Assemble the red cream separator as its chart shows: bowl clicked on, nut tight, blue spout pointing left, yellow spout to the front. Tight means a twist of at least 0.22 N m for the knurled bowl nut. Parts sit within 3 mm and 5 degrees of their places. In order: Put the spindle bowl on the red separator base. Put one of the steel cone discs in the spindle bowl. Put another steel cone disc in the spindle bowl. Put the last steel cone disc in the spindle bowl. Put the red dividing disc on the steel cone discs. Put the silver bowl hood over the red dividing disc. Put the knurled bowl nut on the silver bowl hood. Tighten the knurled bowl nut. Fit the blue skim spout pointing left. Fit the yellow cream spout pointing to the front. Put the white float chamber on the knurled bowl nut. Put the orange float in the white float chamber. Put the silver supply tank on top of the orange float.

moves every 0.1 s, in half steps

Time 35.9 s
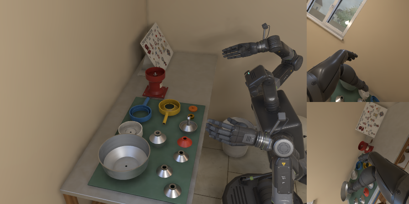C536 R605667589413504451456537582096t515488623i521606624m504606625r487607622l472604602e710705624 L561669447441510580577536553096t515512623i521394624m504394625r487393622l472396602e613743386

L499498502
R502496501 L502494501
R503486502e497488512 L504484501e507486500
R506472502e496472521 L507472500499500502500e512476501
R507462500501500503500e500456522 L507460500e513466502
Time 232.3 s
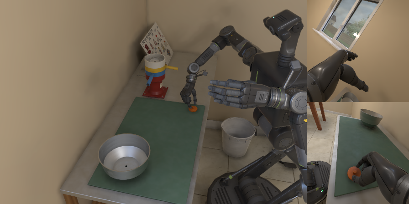C536 R558756591526593473430500429017t515524624i515569626m506543574r490540566l479539560e618674657 L554616431425510565564537568096t515512623i521394624m504394625r487393622l472396602e629691388

R502514497
hold
hold
R501498498t500503500i500496500
Rt500505500i500494500
Ri500494500
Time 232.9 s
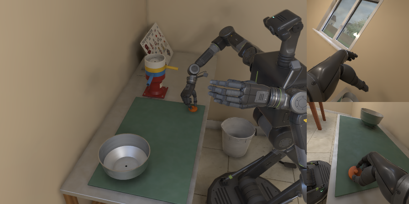C536 R559757591526593473429500429014t515526624i515566626m506543574r490540566l479539560e618674656 L554616431425510565564537568096t515512623i521394624m504394625r487393622l472396602e629691388

Rt500504500i501493500
Rt500504500i501493500
Rt500504500i501493500
Rt500504500i501493499
Rt500504500i501493499
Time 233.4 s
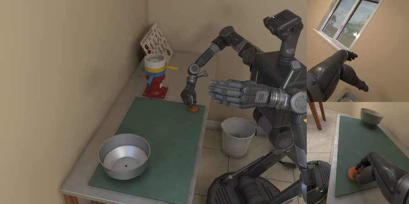C536 R559757591526593473429500429004t515531624i516557626m506543574r490540566l479539560e618674656 L554616431425510565564537568096t515512623i521394624m504394625r487393622l472396602e629691388

Rt500503499i500495498m500500499l500500499
Rt501508498i501491497m500500497r500500498l500500498
Rt501513496i502487495r500500497l500500497
Rm500500497l501500497
Rt501515495i502487495m500500497r500500497
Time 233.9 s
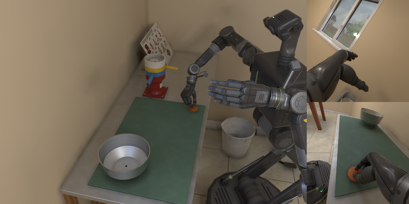C536 R559757591526593473429500429002t515532624i516555626m506543572r490540563l479539557e618674656 L554616431425510565564537568096t515512623i521394624m504394625r487393622l472396602e629691388

Rm500500497r500500497l501501497
Rm500500497
Rt501513496m500500497r500500497l500500498
Rm500500497r500500497l500500498
hold
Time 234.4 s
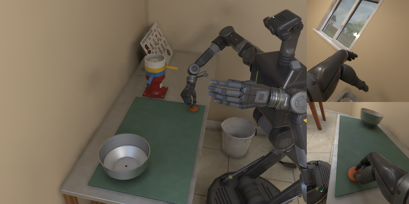C536 R559757591526593473429500429002t515532624i516555626m506544567r490540559l479540553e618674656 L554616431425510565564537568096t515512623i521394624m504394625r487393622l472396602e629691388

R497490501t502513496m500500497r500501498l500501498
R497476501
R491456503
R484440506501502498500m500501498r499501499l500501499
R472424510500506500500
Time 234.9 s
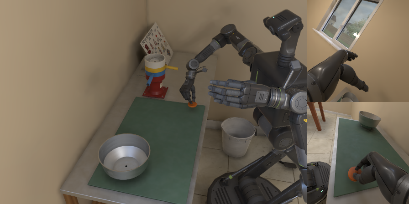C536 R556748592526593474429500430003t515532624i516555626m506544564r490541557l478541552e620671657 L554616431425510565564537568096t515512623i521394624m504394625r487393622l472396602e629691388

R463414516500512500500
R453408520500516500500r500501499
R448406523500518500500
R445408526498520499500
R441410528498522499500
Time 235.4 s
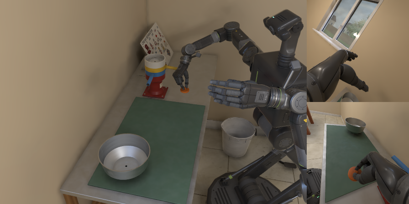C536 R544724597522593469419500442003t515532624i516555626m506545563r490542556l478541551e622667657 L554616431425510565564537568096t515512623i521394624m504394625r487393622l472396602e629691388

R440414530500522500500
R439414534501522498500
R439416538500524500500
R438420543500524500500
R437422547500524500500e458526494
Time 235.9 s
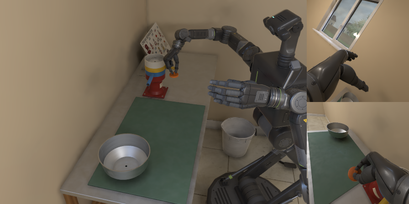C536 R528703607515592465408500460003t515532624i516555626m506545563r490542556l478541551e616672656 L554616431425510565564537568096t515512623i521394624m504394625r487393622l472396602e629691388

R439426553500524500500
R440434561502522501500
R441444571503522499500
R443454579500522500500
R448468586500520500500
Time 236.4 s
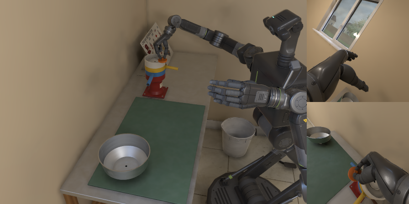C536 R512688625508592462402500479003t515532624i516555626m506545563r490542556l478541551e602677652 L553616431425510565564537568096t515512623i521394624m504394625r487393622l472396602e629691388

R454484592502518501500
R460500593502518501500
R467518582502514501500
R477532564503508499500
R484536542
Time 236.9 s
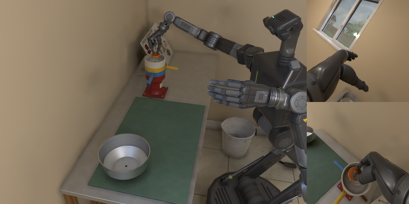C536 R503691646504592462400501491003t515532624i516555626m506545563r490542556l478541551e593677647 L553616431425510565564537568096t515512623i521394624m504394625r487393622l472396602e629691388

R493532522
R497522508
hold
hold
hold
hold
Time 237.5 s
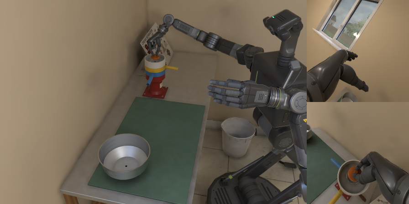C536 R503695648504593463400501491003t515532624i516555626m506545563r490542556l478541551e592679647 L553616431425510565564537568096t515512623i521394624m504394625r487393622l472396602e629691388

hold
hold
hold
R502498497
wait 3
R500508500
R497518501
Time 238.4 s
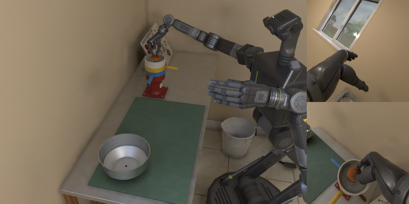C536 R503697648504593463400501491003t515532624i516555626m506545563r490542556l478541551e593679647 L553616431425510565564537568096t515512623i521394624m504394625r487393622l472396602e629691388

R497520501
R498514499
R500510500
R501508498e509498504
R501508498
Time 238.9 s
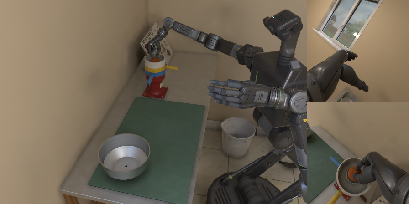C536 R502701648504593463400501491003t515532624i516555626m506545563r490542556l478541551e594680647 L553616431425510565564537568096t515512623i521394624m504394625r487393622l472396602e629691388

R501508498
hold
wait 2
Rt501507498i501494498
R501496498t499500500i500499500
R501494498t500499500i500501500
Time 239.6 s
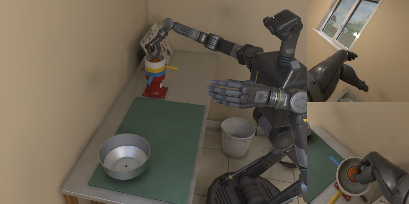C536 R502702648504593463400501491004t515532624i516556626m506545563r490542556l478541551e594680648 L553616431425510565564537568096t515512623i521394624m504394625r487393622l472396602e629691388

R501492498t500498500i500501500
R501488498t501498500i500502500
R500486500t501498500i500503500
R500486500t500493500i499511499m500499504r500500503l500500502
R501486498t500495500r500499504l500499503
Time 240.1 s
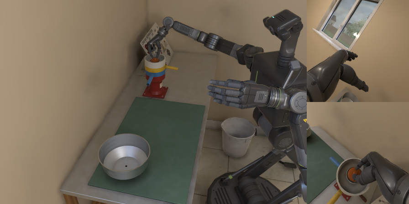C536 R502699648504593463400501491010t515528624i516560626m506544563r490542557l478541551e594679647 L553616431425510565564537568096t515512623i521394624m504394625r487393622l472396602e629691388

R499486497t500498500i499508500m500499508r500497505l501498506
R499486497r500499506
Rt500502500l500500503
Ri500499500m500500502r500501503l500500502
Rm500500502r500500502l500500502
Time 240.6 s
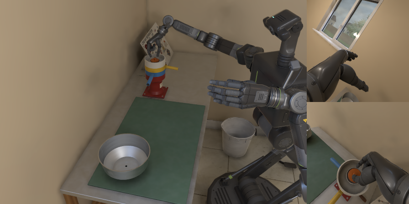C536 R502697648504593463400501491014t515526624i515568626m507543572r490540565l478540558e593679647 L553616431425510565564537568096t515512623i521394624m504394625r487393622l472396602e629691388

Rm500500502r500500502
Rm500500502
Lm500501500
Li498500500m500515500r500508501l500501501
Li496500500m500547485r500538496l502520507
Li495500500m501556465r502563471l505552499
Li496500500m502544453r502555450l507563472
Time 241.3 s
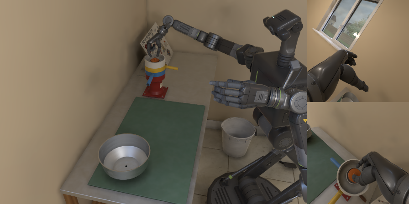C536 R502697648504593463400501491014t515526624i515568626m507543574r490540566l479539559e593679647 L553616431425510565564537568081t515512623i518394624m504437612r487431617l473417609e629691388

Lm502519463r502529450l505544452
Lr501506474l502515459
Lm501501494l500500480
Lr501500498
R499488497t500496500i500504500 L496506499t500495501i500510501m500500499r500500496l501500498
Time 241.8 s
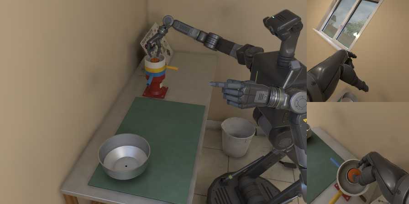C536 R502697648504593463400501491014t515526624i515568626m507543574r490540566l479539559e593679647 L553616431425510565564537568072t515512623i515395624m506456575r490460570l478461561e629691388

R497472493 L486518503t500489501i500516501
R492456480 L472534506t500489501i500516501
R484446463 L457548510499498497500t500487500i500513500
R478444440 L445560514499494494500t500487500i500513500
R470448418 L435568519498490489500t500487500i500513500
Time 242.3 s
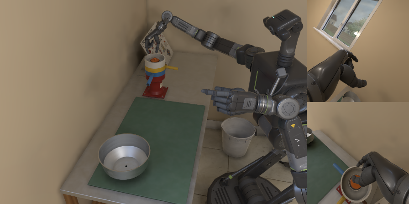C536 R499687641504593463400501491020t515522624i515572626m507543574r490540566l479539559e588676644 L545626433424512564563536569044t515496624i515417625m506456574r490460566l479461560e626697391

R468456404 L429574520497486483500t500487500i500512500
R466466396 L428576522495484482500t500489500i500505500
R466480391499504502500 L430578523498484482500t500490500i500504500
R468490390497508501500e476502479 L432580522499482480500t500498500i500505500
R471500392494512501500 L435580522497482479500t501487497i502518496m500500497r500499498l500499498
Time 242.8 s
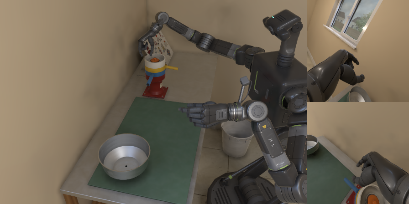C536 R490680614503592462400501493020t515522624i515572626m507543574r490540566l479539559e580675638 L526647439419526553558528576023t515480624i516428625m506456574r490460566l479461560e615703397

R473506393492518502500 L438582521496480478500t500498500i499500500m500501500r500499500l500499500
R474514391490522501500 L439584520498480477500t500490498i500507498m500500499r500500499l500500499
R475518392488524499500 L439582520498480477500t499504501i498490502m500500502r500500501l500501501
R477522394487526501500 L438584517499480476500
R476528395489526502500 L438586517501478477500e456514545
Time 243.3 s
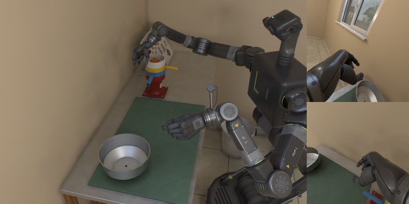C536 R482684586495589454401500513020t515522624i515572626m507543574r490540566l479539559e573680631 L509670444418544538549518585017t515476624i515431625m506456574r490460566l478461559e602708408

R478530396489528502500 L441584516501480477500t500502501
R478534396488530504500 L442586515501480477500
R479536397487530506500 L442588515503480478500
R479542397488530504500 L442588515502480479500
R478542399488530504500e468524440 L443586513502482479500e464506551
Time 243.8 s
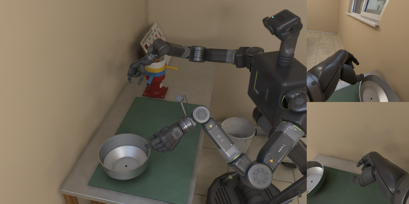C536 R475694560480583449407500537020t515522624i515572626m507543574r490540566l479539559e565687620 L493693447423559524536508593020t515478625i515428625m506456574r490460566l478461559e592712421

R479546397488530507500 L443588513503484481500e467504550
R480544400490530508500 L445588511504484483500e469504551
R480548400490530508500 L446590512503484485500e471504555
R479550402490528508500 L452584511503488488500
R479554402490526508500 L458572508503494492500
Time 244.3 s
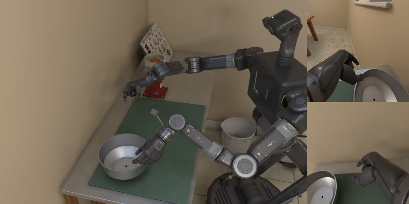C536 R468707534462577449420500560020t515522624i515572626m507543574r490540566l479539559e558694600 L479717450430570516524501597020t515478625i515428625m506456574r490460566l478461559e585713434

R478554404491526506500 L469558503502496497500
R477556408493524507500 L480544501
R478556418496520507500 L490528501
R479554433496516507500 L498510499
R483548453497510505500e502502432
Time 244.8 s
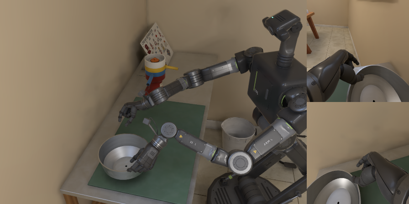C536 R461721512448571453433500574020t515522624i515572626m507543574r490540566l479539559e556699574 L473728451431571516522500598020t515478625i515428625m506456574r490460566l478461559e583714439

R486540474
R491524492500502500500
R498512499
hold
hold
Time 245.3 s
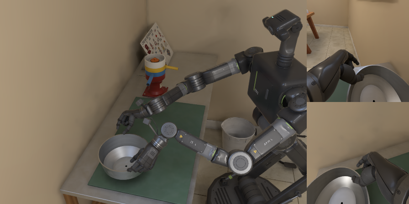C536 R459728508447571454434500575020t515522624i515572626m507543574r490540566l479539559e556700568 L473728451431571516522500598020t515478625i515428625m506456574r490460566l478461559e583714439

hold
hold
hold
R503496507 L503494502
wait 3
R498514499 L496514499
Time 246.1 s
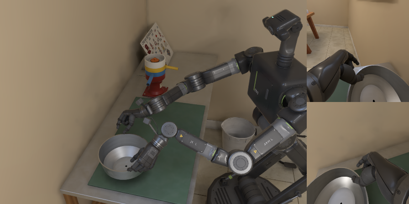C536 R459727509447571454434500575020t515522624i515572626m507543574r490540566l479539559e556700568 L474727451431571516522500598020t515478625i515428625m506456574r490460566l478461559e583714439

R494528498 L492528497
R492536497 L491538499
R493534500 L494534498
R497530501 L496532499
R499524502 L498524499e500502500
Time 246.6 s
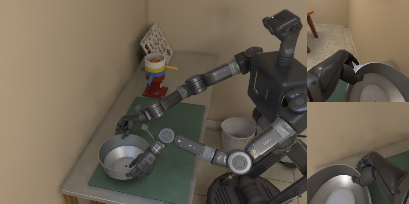C536 R457736508447571454434500575020t515522624i515572626m507543574r490540566l479539559e558702565 L471736450431571516522500598020t515478625i515428625m506456574r490460566l478461559e584716441

R502512501 L502512501e499498497
L503502499
hold
hold
Rt500504500i500496500 Lt500496500i500503500
R502498501t500506500i500494500 Lt500494500i500505500
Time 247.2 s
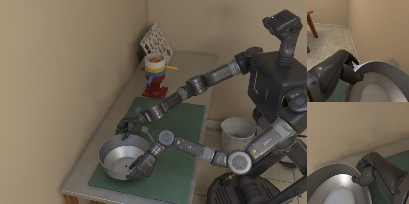C536 R457738508447571454434500575020t515523624i515571626m507543574r490540566l479539559e558703564 L471738450431571516522500597019t515477625i515429625m506456574r490460566l478461559e584716441

Ri500494500 Lt500494500i500505500
Rt500505500i500494500 Lt500495500i500505500
Rt500504500i500494500 Lt500495500i500505500
Rt500504500i500493500 Lt500495500i500505500
Rt500504500i501493500 Lt500495500i501505500
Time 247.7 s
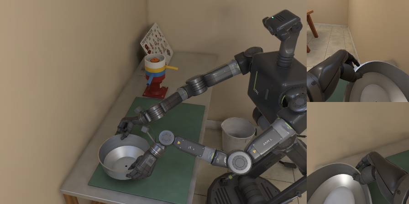C536 R457738508447571454434500575007t515531624i515562626m507543574r490540566l479539559e558703564 L471738450431571516522500597007t515469625i515436626m506456574r490460566l478461559e584716441

Rt500504500i501493500 Lt500495500i501506500
Rt500504500i501493500 Lt500495500i501505500
Rt500505500i501493499 Lt500495500i500505500
Rt500505500 Lt500495500i500506500
Rt500501499 Li500505500
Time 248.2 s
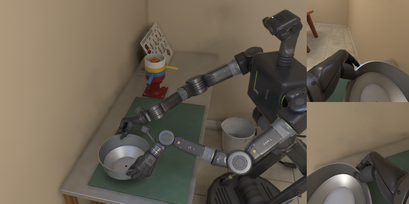C536 R457738508447571454434500575000t515535625i517553626m507543574r490540566l479539559e558703564 L471738450431571516522500597000t515463625i516444626m506456574r490460566l478461559e584716441

Rt501515494i503484493m500500499r500500498l500500499 Lt500500499i501506499
Rt503528487i506471485m500500497r500500497l500500497 Lt501489496i502510496m500500499r500500499
Rt504537480i507463477l501500497 Lt502476490i504521490m500500497r500500497l501499498
Rm500500497r500500497 Lt502473489i504522489
Ri507466478m500500497r500500497l501501498 Lt501479492i503518492m500500497r500500497l501499497
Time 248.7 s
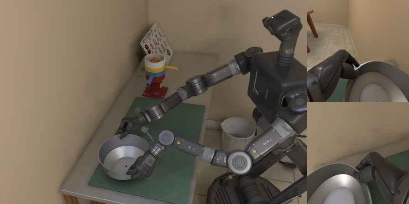C536 R457738508447571454435500576000t517537624i517549625m507543571r490540563l479539556e558703564 L471738450431571516522500598000t516460624i517447625m506456572r490460564l479461558e584716441

Rm500500497l500501498 Lt502477489i504521489m500500497r500500497l501500498
Rm500500497r500500497l500500498 Lt502473487i505525486m500500497l501500498
Rm500500497l500500498 Lt502470485i505528484m500500497r500500497l500500498
Rm500500497r500501497l500501498 Lt503467482i507531481m500500497l500500498
Lt503464480i507534479m500500497r500499497l500500498
Rm500501497r500501498l500501498 Lm500500497r500499497l500499498
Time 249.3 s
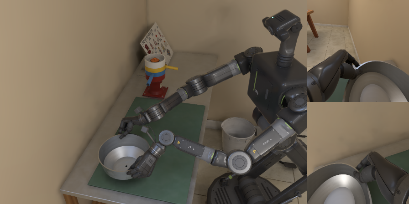C536 R457738508446571454435500576000t517538624i517549625m507543565r490541558l478541552e558703564 L471738450431571516522500598000t517459624i517448625m506456566r490459558l479460553e584716441

Lm500500497l500499498
Rt502535481r500501498 Lr500499498l500499498
R503494502
Lm500499498r500499499l500499499
R503496502
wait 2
R502482504 L502484504
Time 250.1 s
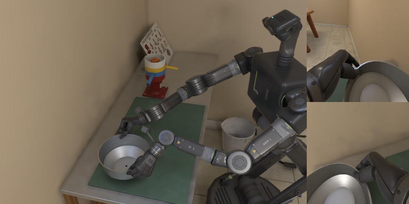C536 R457738508446571454435500576000t517537624i517549625m507544563r490542556l478541551e558703564 L471738450431571516522500598000t517459624i517448625m506455563r490458556l478458551e584716441

R504468508 L503468507
R504452512 L504450512
R505444518 L505442518
R504430522e489476531 L504430522
R507422526e486470536 L505424525500502500500
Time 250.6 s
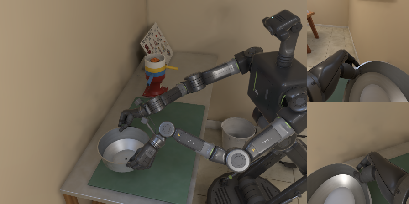C536 R457726511446571454435500576000t517537624i517549625m507544563r490542556l478541551e556699569 L471726453431571516522500598000t517459624i517448625m506455562r490458556l478458551e581713441

R509416530 L507416529
R510412533498500499500 L508412532500504500500
R513410535498502499500 L505410532e476458511
R516412534500502500500 L505412532500506500500
R516414534500502500500 L507414533500506500500
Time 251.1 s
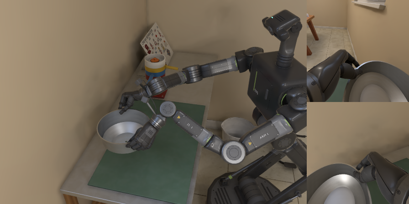C536 R459705519446571455436500577000t517538624i517550625m507544563r490542556l478541551e554692578 L472705461432571517524500597000t517459624i517448625m506455562r490458556l478458551e576704444

R516412534500502500500e493462524 L507412533500506500500
R517412533500504500500e493458522 L506412530500506500500
R517412533500504500500e493458517 L506412530500506500500
R517418525t501535481m500501499r499501500e495462511 L508418524500506500500
R513420523498502499500e497462508 L507420522t501465480i507534478r499499499
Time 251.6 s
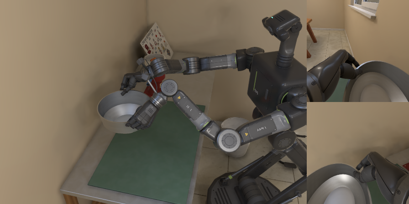C536 R463683527444571457439500580000t517538624i517550625m507544563r490542556l478541551e552682583 L474683469433571520528500596000t517459624i517448625m506455562r490458556l478458551e570692449

R512430518e498466503 L506430516502504501500
R510442514500500500500e497470501 L507442512
R506452509e498474499 L504452508
R504462505 L504464505499502502500
R504478501 L504478501
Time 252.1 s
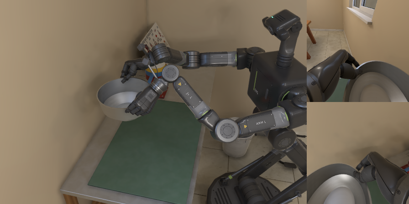C536 R464670531444571458440500580000t517537624i517550625m507545562r490543556l478541551e551675583 L474670472433571521530500596000t517459624i517448625m506455562r490457556l478458551e568683452

hold
hold
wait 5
R504498498
hold
hold
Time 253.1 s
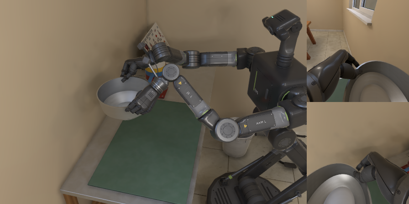C536 R464669530443571458440500580000t517538624i517550625m507545562r490543556l478541551e551674583 L474669472432571521530500596000t517459624i517448625m506455562r490457556l478458551e568683452

Rt500535481
hold
B500497493
B499491481
B498485468
B496480457
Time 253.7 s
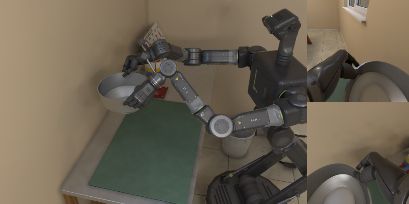C536 R465669547441571462446500584000t517538624i517550625m507545562r490543556l478541551e555674591 L471669487434571526536500593000t517459624i517448625m506455562r490457556l478458551e564683459

B495475446
B495470437
L504496501 B494468430
B493467427
B493466425
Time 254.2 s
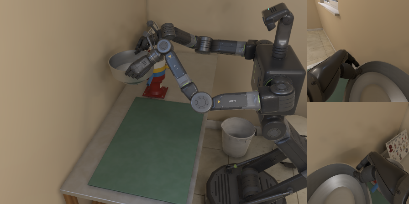C536 R480669609433571478469500595000t517538624i517550625m507545562r490543556l478541551e576674627 L471669550443571541559500581000t517459624i517448625m506455562r490457556l478458551e554683497

B494466426
B494467429
B494470435
R502496497 B495474444
B497479454
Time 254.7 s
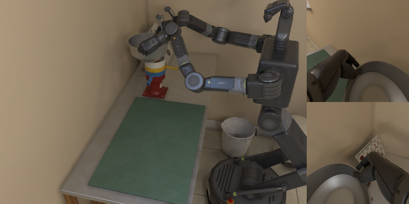C536 R509669664430571495493500600000t517538624i517550625m507545562r490543556l478541551e608674659 L485669609454571554577501564000t517459624i517448625m506455562r490457556l478458551e553683538

Lt500465480i508535477 B498484465
R498498492500498500500 B498490478
R499498494 B499496491
hold
hold
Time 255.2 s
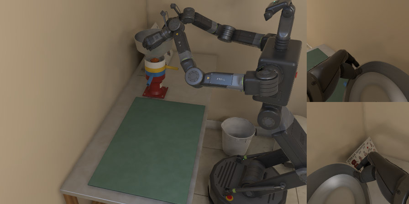C536 R516669674429571499498500600000t517537624i517550625m507545562r490543556l478541551e618674666 L490669621457571556580500560000t516459624i517448625m506455562r490457556l478458551e554683549

hold
hold
hold
Rt499535481
hold
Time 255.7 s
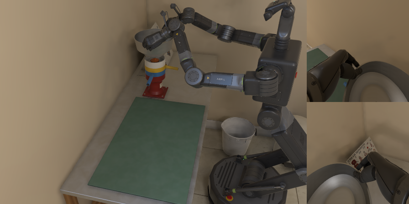C536 R516669674429571499499500600000t517537624i517550625m507545562r490543556l478541551e618674666 L490669621457571556580500560000t516459624i517448625m506455562r490457556l478458551e554683550

hold
R502506497 L502508497
R503516495 L503516495
R505522496 L503522495
R503518495 L502516497
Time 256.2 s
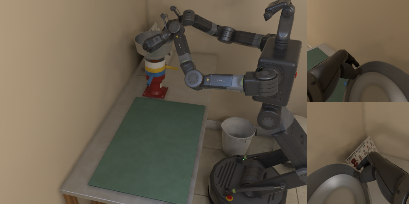C536 R517673674429571499499500600000t516537624i517550625m507545562r490543556l478541551e618677666 L490673621457571557580500560000t516459624i517448625m506455562r490457556l478458551e554685549

R502510497 L502510497
hold
hold
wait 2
R503502499 L503504499
R504508501 L504510501
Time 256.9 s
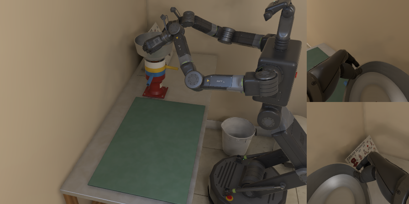C536 R516674674429571499499500600000t516537624i517550625m507545562r490543556l478541551e619678667 L490674620457571557580500560000t516459624i517448625m506455562r490457556l478458551e554687548

R504512501 L504512501
R503510499 L503508499
R504508498 L501508498
R502506497 L502506497
L502502497
